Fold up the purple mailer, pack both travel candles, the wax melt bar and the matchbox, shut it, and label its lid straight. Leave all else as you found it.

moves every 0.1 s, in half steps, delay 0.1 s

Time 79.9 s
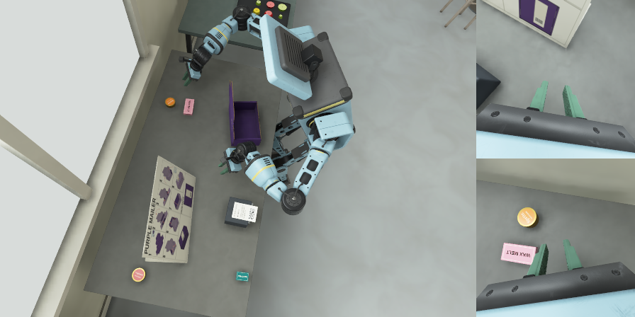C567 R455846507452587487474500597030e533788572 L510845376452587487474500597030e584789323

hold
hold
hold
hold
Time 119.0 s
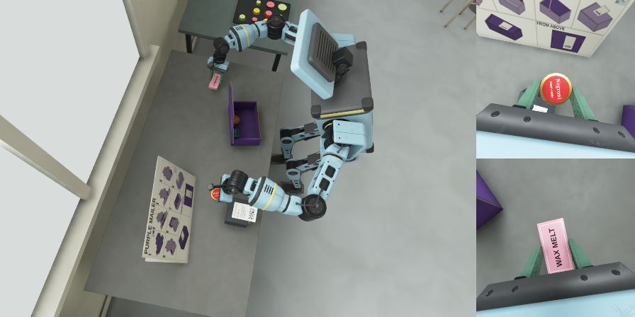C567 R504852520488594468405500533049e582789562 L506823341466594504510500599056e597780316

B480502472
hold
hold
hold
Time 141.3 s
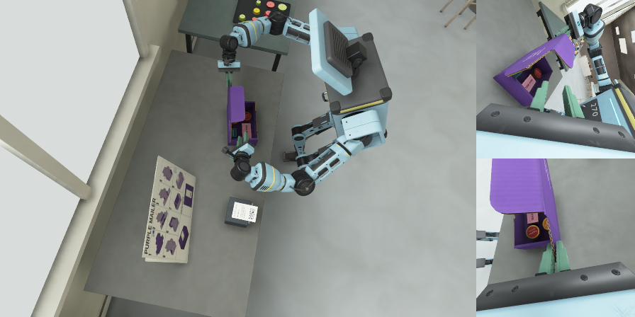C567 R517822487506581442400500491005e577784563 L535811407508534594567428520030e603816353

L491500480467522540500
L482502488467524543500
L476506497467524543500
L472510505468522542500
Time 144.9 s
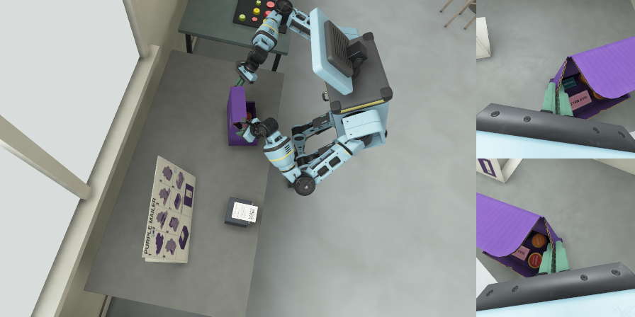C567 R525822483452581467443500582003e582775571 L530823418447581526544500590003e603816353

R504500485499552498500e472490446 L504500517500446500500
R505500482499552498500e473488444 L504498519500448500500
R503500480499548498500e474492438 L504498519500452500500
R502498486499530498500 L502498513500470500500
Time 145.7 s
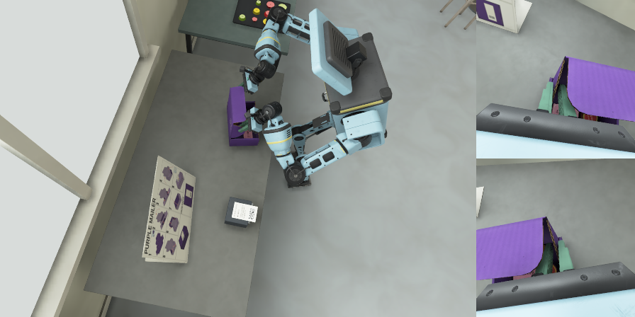C567 R526822478442581491483500599012e575773558 L532823422441581500500500600012e597818365

R472464510500442500500 L475464486500558500500
R506452533500462503500e536484558 L515454470501538502500
R543452565497484507540e556482580 L557452445501516504540e544482430
R523466592491508519540 L540466414504492519540
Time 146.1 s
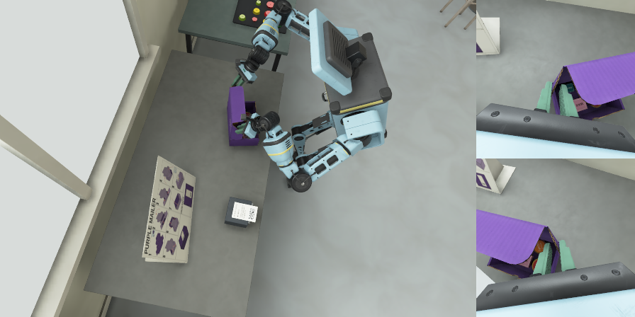C567 R524815483450581469447500585016e582772571 L530816417445580523538500593016e601814354

R469488605486526529540 L489488390507472531540
R423520593484534533540 L443520391509466538540
R402540569485534535500e517546520 L418540411509466538526
R399558530486530532500e483552483 L406558449506468533500
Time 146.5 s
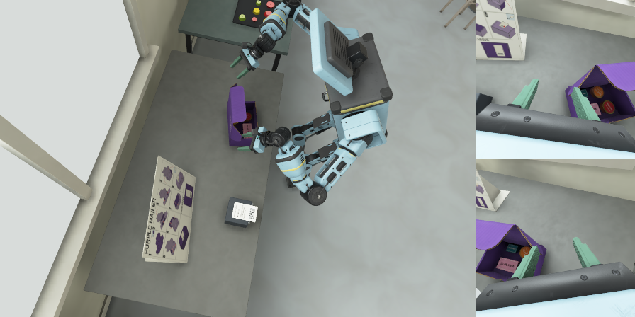C567 R521812504431567471460498592073e595776587 L530813396427566517524502597073e616816340

R402566496487526526500e459560455 L402566483505474528500
R419560481491520519500e457556449 L416560503505482521500
R443544481495512513500e468542459 L440546505503486515500
R470518489497506510500 L469520505
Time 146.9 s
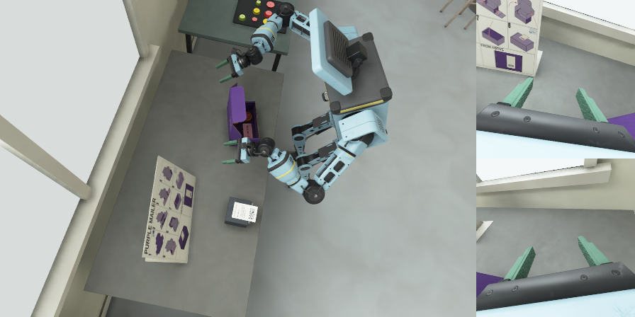C567 R500825507415550481478500598085e589788580 L510826390413550505506501600085e617827347

R492508496
hold
hold
hold
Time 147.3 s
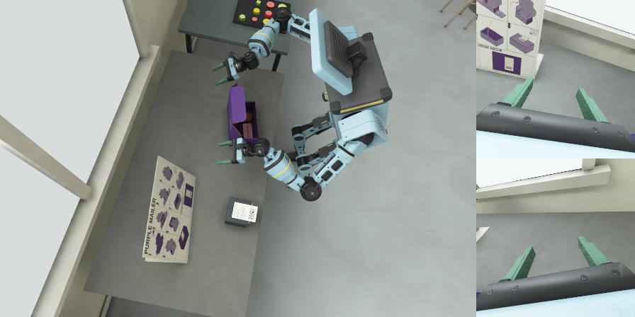C567 R497828506413546483481500598085e587791578 L507828390411546502502500600085e616829350

hold
R502498479500504500500 L501500522500498500500
R507498458 L502500540500496500500
R514500454499504498500 L505500545500494500500
R518502460499506498500 L510498542
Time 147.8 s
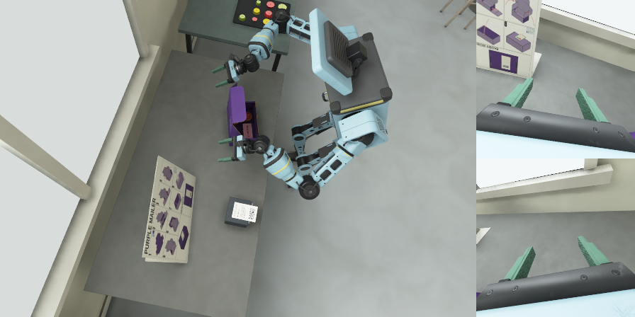C567 R497827501413546484482500598085e585791574 L507828394411546501501500600085e614830353

R518500463500506500500e482498474 L512498541500496500500
R514500464 L508500539500494500500
R509500467500504500500 L502500535
R505500472500506500500 L499500530500496500500
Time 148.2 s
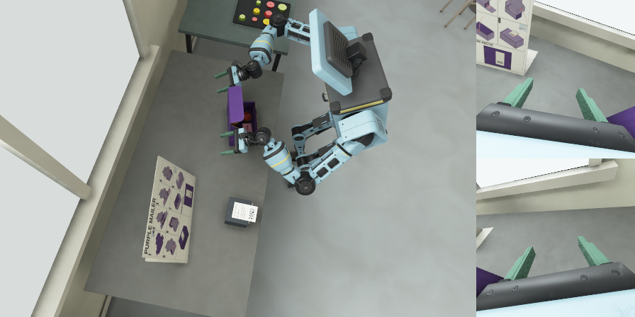C567 R501827493412546487486500599085e581792569 L509828403412547497497500600085e611833359

R503500480 L499500520500494500500
R503500483500504500500 L500502514
R504502485 L501502516
R508504487501500502500 L503504515500500503500
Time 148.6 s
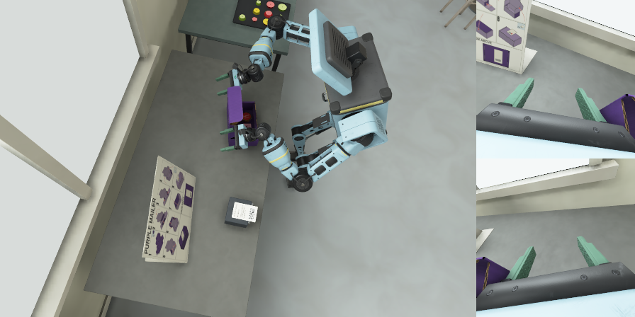C567 R501828489412546490489501599082e579793565 L509828407412546495494500600082e610834363

R515504487502498506500 L512504514499500506500
R524504488501500509500 L520504515499500508500
R532504490501500512500 L528504515496500512500
R536506489500500514500 L533506516496502515500
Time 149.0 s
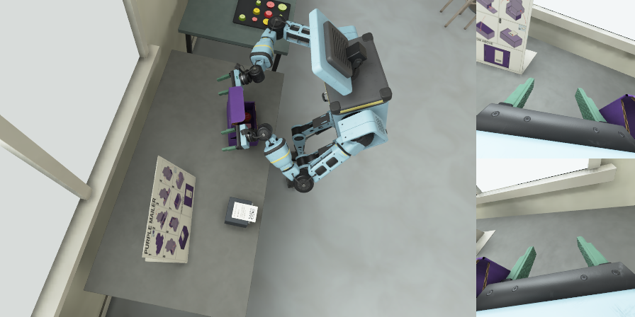C567 R503827489410543490489501599081e580795566 L511828407410542495494499600081e612836362

R539508490500500517500e504518499 L534510517497502517500
R539512490500500517500 L534514517497500517500
R538516491500498517500 L534518517497500517500e535524498
R538520491501498516500 L533520519496500515500e534522500
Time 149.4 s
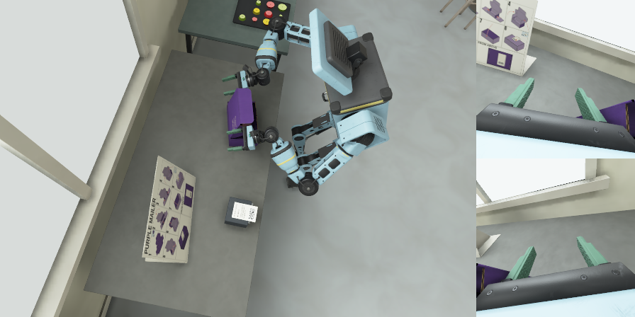C567 R510827490405531490490502599080e582798569 L518828407405530495494499600081e620840360

R535522490501500516500 L529522517496500515500e535524505
R529522489500500514500 L524524517496500515500
R526526489500500514500 L522526514496498512500
R524526488500500514500 L518526515496498512500
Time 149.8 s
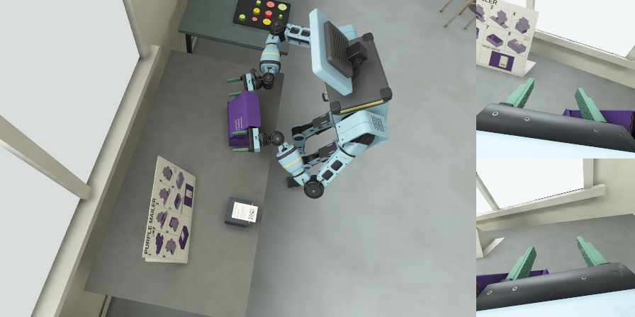C567 R517830490402519489489501599081e584804570 L525831408402518495495498600081e629845358

R519526489501500512500 L513524515495498511500
R515524487501498509500 L510522515496498508500
R511518488 L506516515
hold
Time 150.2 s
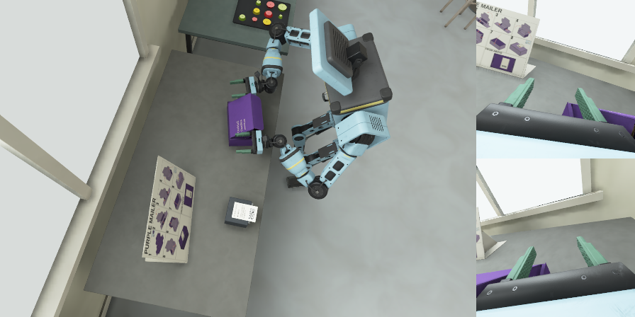C567 R520833491401509489489501599080e586809570 L528834408400508495495499600081e635848359

hold
hold
R497504485503492493500 L485502518499510491500
R491500484505484487500 L474498518497520485500
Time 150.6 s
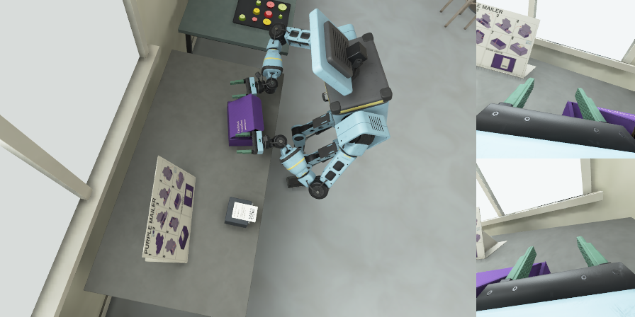C567 R521834491401508489489501599081e586809570 L528835408400508495494499600081e636848359

R489504481506478481500e497464517 L477500519498526480500
R492510481507474478500e499460520 L487506519499528478500
R496514481507470478500e503462518 L492512520498528477500
R498516480508470477500 L495514521497530475500
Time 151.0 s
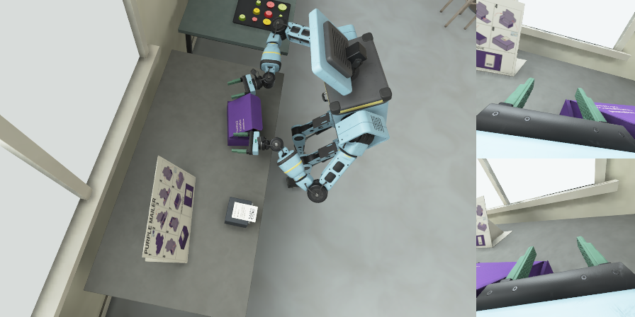C567 R518834489405521476476500597081e587802574 L524835410403520511511501599081e630840350

R497514482510472476500 L495514521497528475500
R499514484510476476500 L495512518494526475500
R498514487513476476500 L494510516493524473500
R497514492512478479500 L495508511493522476500e466442480
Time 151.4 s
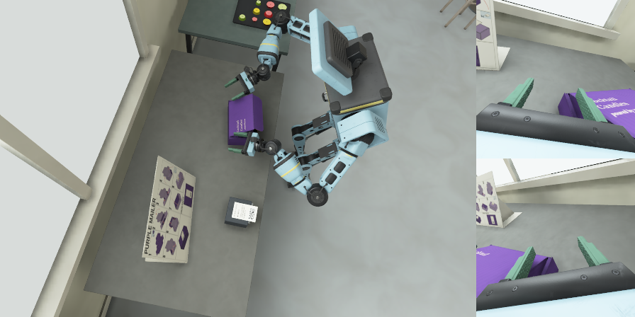C567 R517836486417538459456500590084e587793578 L523837412412538529531501595083e624828343

R498508497508488487500 L499506506495514486500
hold
hold
hold
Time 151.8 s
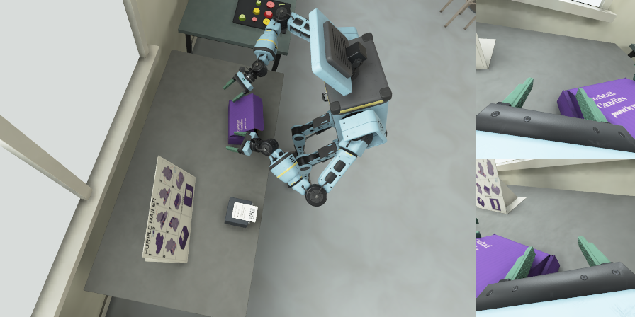C567 R517838485426549454447500585085e586787577 L522838414420548536541500591085e620820340

R498478504
R501458504
R515450507504500495500
R532454507508502490500e506440508
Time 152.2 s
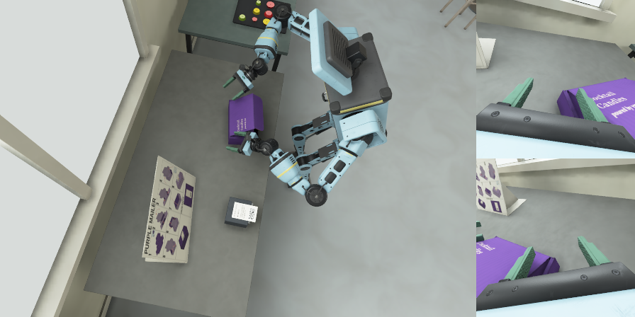C567 R517833486426549454448500585085e586784578 L522838414420548536541500591085e620820340

R539456507508502487500e507440503
R539460504510502486500
R538476498513502481500 L499502498
R537504494517500476500 L502504499499500498500
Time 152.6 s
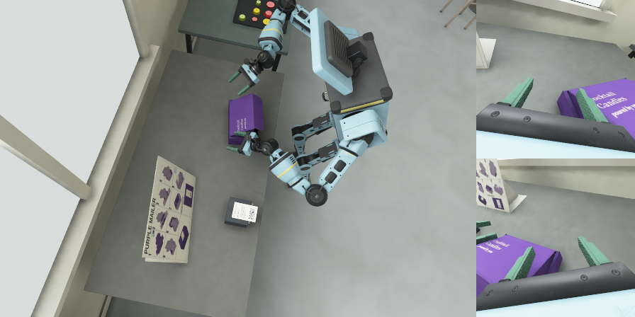C567 R524823487430558458449500586085e588772579 L522838414420548536541500591085e620819340

R527524493513500481500
R519536496506500488500 L502496499499502498460
R513530498 L515460497495506493460
R509518499 L536420499492510489460
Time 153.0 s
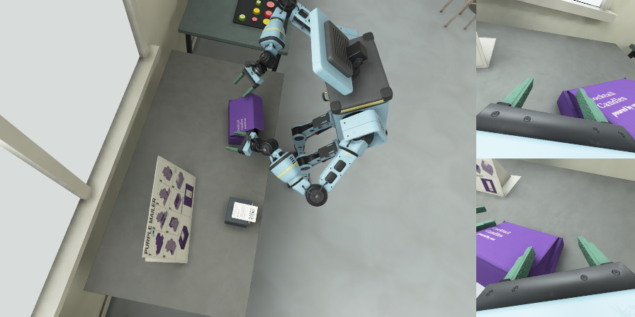C567 R531827485439570464449500586085e586768576 L522838414420549536541499591083e620819340

L562410515487516482460
R500506500502500499500 L581426536486520473460
L587444558485516472461
L586464577485506472500e433466537
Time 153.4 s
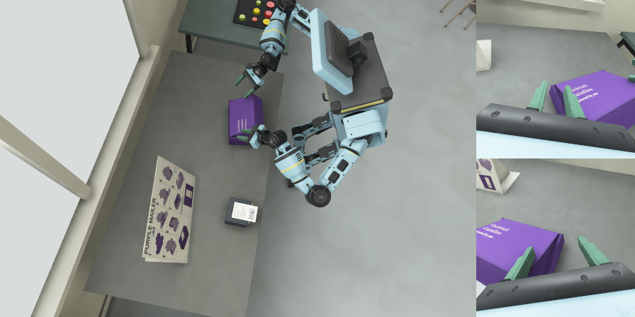C567 R532829485439571464449500586084e586769576 L534821417432562539550500586025e616807336

Re498496497 L580482590486496473500e416476561
L575494596488490476500
L570502600488488479500
L562512598488488479500
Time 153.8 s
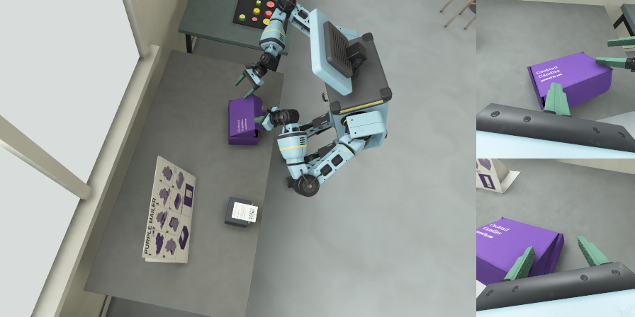C567 R532830485440571464449500586084e586769576 L552816435445577532550499587000e600802348

L550534599490490482500
L535556592494490487500
L523558572497494492500
L512546548498496497500e489516547
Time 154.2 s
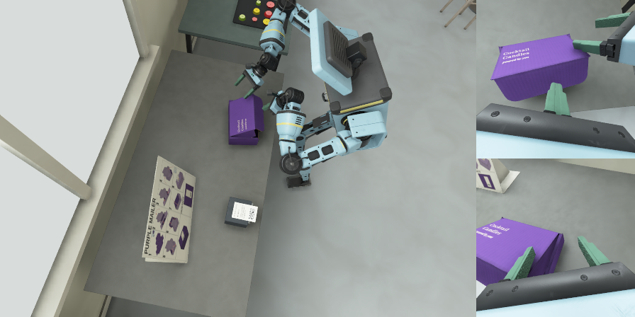C567 R532830485440571464449500586085e586769576 L564824456453586522542500591000e587803373

L504526524
hold
L501500502
L500500500
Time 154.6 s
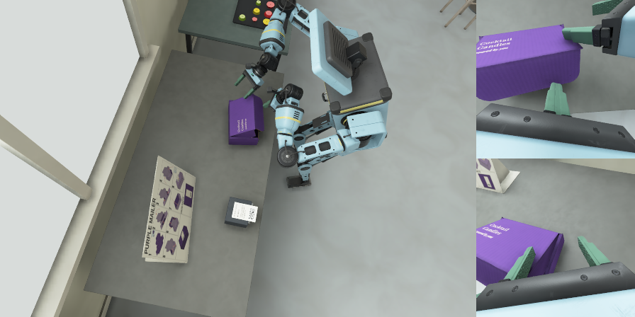C567 R532830485440571464449500586084e586769576 L565830463454587520541501591000e585805379

L498502501
L488510501
R497500500 L478520501
L477522499
L480520499
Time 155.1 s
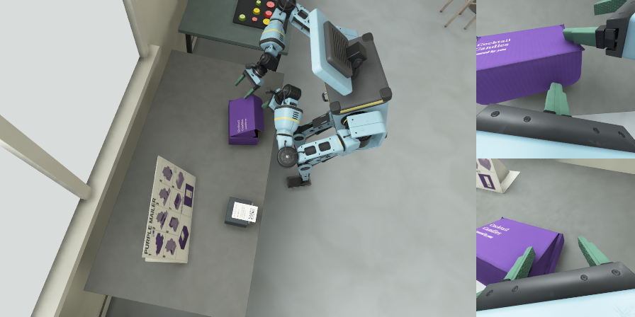C567 R532830485440571464449500586085e586769576 L563832463454587520541500591000e586807379

L480518499
R500500500500498500500 L477516499
L476512500500498500500
L477510499
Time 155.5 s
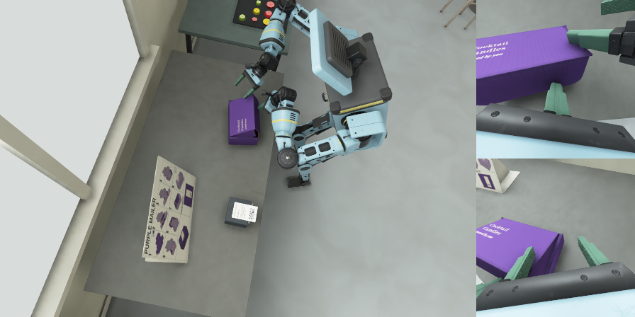C567 R532829485440571463448500586084e586769576 L559836463454587520541500591000e587808378

R503504500 L487508499
R507510500 L497510500
R510516500 L504516499
R513522501 L506520501
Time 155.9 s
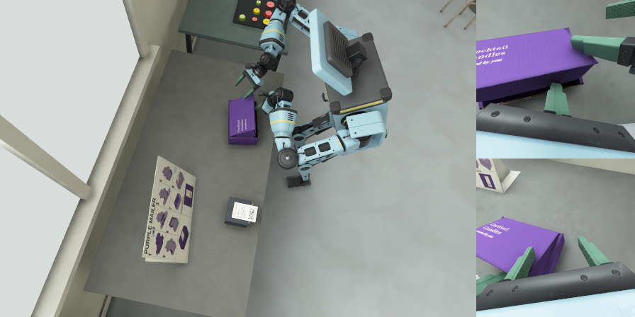C567 R532830485440571463448500586084e586769576 L556838463454587520540500592000e587809378

R513524501 L504518499
R512524499 L504514499
R510522500 L504512499
R507520500 L503508500
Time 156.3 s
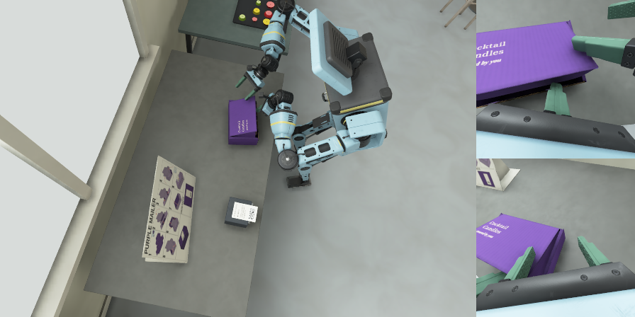C567 R534834485439570463448501586084e586772576 L557842463454587520540500592000e588811378

R506514501
hold
hold
L512494496
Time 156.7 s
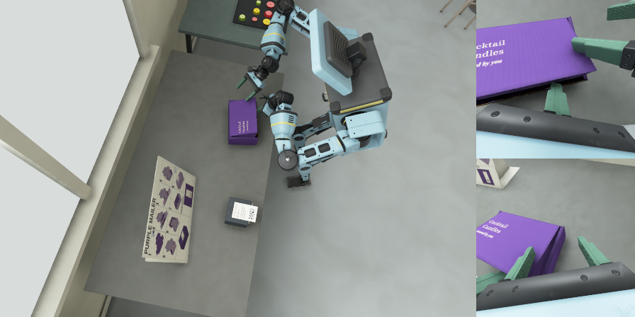C567 R535835485439570463448501586084e586773576 L558843463454587520540500592000e588812378

R503508500 L524486493
R503514500 L528466485
R506520501 L523448477e495470482
R506526501 L505436462
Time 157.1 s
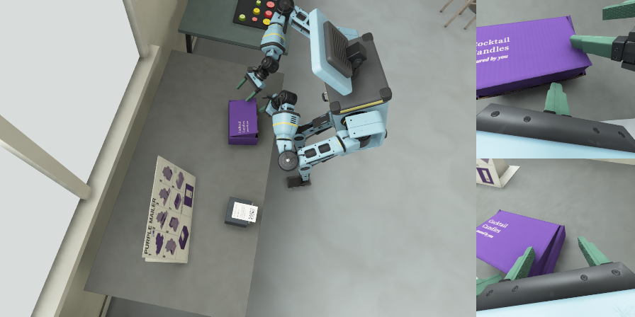C567 R535837485440571463448501586084e585774576 L562839461454587520540500592000e588811376

R506530501e494510492 L491434452
R504530499e494514492 L491458467
R502524499e495514493 L496486488
R500518503
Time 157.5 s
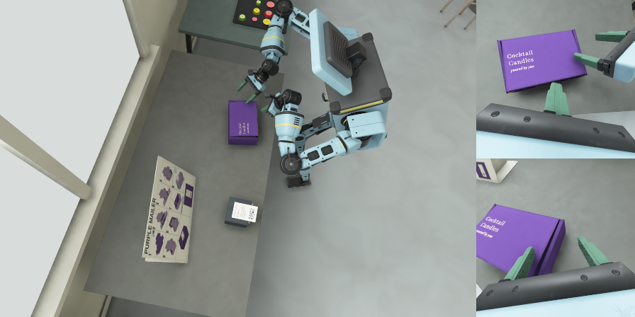C567 R536842485440571463448501585084e585777576 L562827453454587520540500592000e588804370

R500516503
R500510500
R500508500
hold
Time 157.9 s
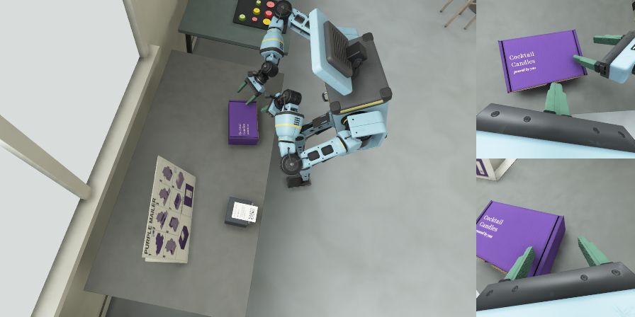C567 R536845485440571463448500585084e584779576 L562827453454587520540500592000e588804370

hold
hold
R486462480500488500460 L498498448518488502526
R471424462500474500460 L498498396533474506500
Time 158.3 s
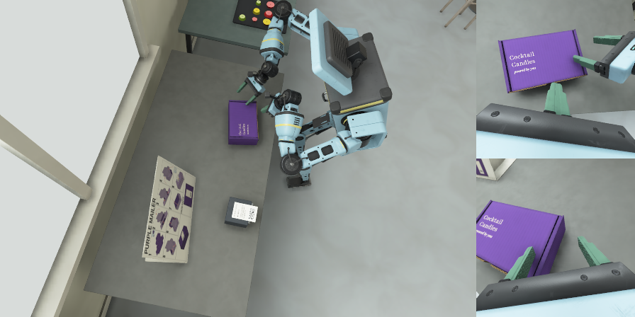C567 R536845485440571463448500585084e584779576 L562827453454587520540500592000e588804370

R463420448503464500460e489424471 L501496382536472506500
R463438443503460500460e486422456 L502496398532474504500
R460448450500462500460e486432452 L498498403531474505500e610500399
R466458458500468500461 L497500392535472505500e636486395
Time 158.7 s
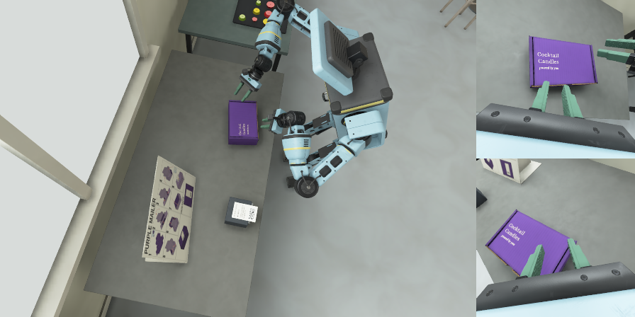C567 R529830475451571450429500570039e582764569 L562826431446578531522478595026e607809344

R473462465498476501500 L497492377539470507500e658462399
R489484481 L501496370539468507500e668438412
R499496496500496500500 L499494374539468507500e658412436
L498494375539468507500
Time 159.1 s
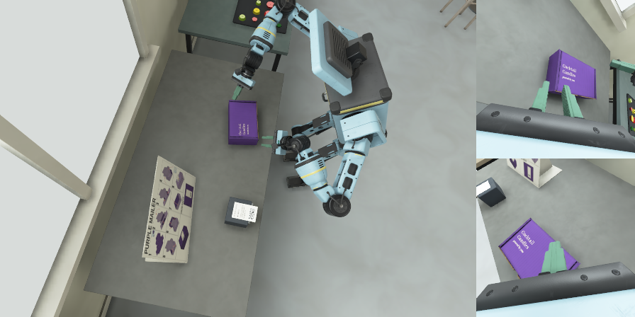C567 R523823468460571442417500556000e580757563 L561825405435566538503453588026e640801322

R500502503 L497494370540468508500
L499494369540468508500
L500494368539468507500
L499492369539470507500
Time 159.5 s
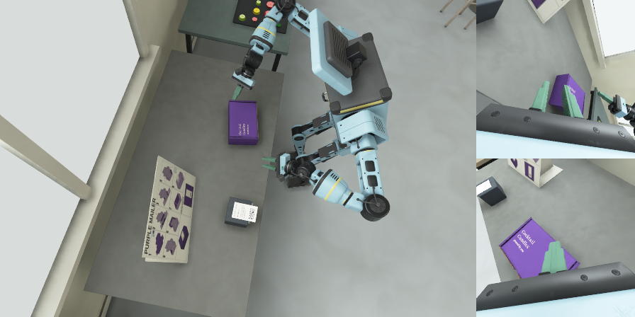C567 R524823468461571441417500556000e580757563 L560824377423551538486428568026e666777317

L499492369540470508500
L499494369542468507500
L499494369541468506500
L499496366539468507500
